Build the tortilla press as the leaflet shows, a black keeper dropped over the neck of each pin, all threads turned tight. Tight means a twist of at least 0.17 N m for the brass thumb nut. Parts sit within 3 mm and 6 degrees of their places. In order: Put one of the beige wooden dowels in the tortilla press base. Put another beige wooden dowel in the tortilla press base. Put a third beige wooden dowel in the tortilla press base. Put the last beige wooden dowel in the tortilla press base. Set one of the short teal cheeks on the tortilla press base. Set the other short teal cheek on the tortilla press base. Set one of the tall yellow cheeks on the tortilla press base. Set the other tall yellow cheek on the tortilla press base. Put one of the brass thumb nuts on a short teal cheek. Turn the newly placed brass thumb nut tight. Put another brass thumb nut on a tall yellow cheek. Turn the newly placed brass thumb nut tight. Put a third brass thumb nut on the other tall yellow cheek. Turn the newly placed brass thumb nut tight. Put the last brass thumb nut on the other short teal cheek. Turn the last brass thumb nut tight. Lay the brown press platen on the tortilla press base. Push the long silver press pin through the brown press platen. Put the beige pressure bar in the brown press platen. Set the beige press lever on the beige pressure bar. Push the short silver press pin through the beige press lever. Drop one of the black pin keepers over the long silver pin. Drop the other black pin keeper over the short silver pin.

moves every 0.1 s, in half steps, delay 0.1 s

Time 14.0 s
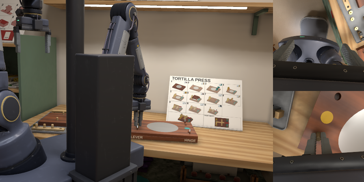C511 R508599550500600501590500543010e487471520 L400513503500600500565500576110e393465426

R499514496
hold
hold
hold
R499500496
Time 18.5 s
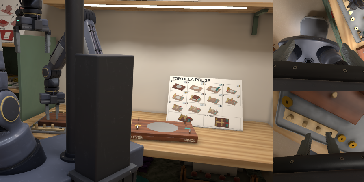C511 R402596555500600500588500547032e444477527 L400513503500600500565500576110e393465426

R500548498
R500540498
R502522498
hold
hold
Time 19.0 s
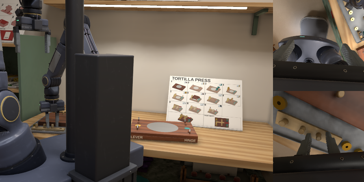C511 R402606555500600500588500547032e437481531 L400513503500600500565500576110e393465426

R500498500500500500468
hold
hold
hold
hold
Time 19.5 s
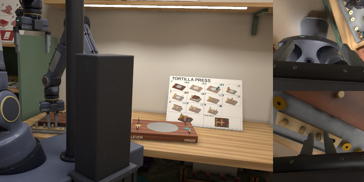C511 R402606555500600500588500547015e437481531 L400513503500600500565500576110e393465426

hold
R502494498
R504474499
R511456502
R534452515
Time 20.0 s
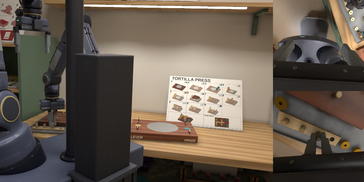C511 R402602555500600500588500547010e439480530 L400513503500600500565500576110e393465426

R561456528
R580458538
R589456544
R591462544
R591468544502502500500
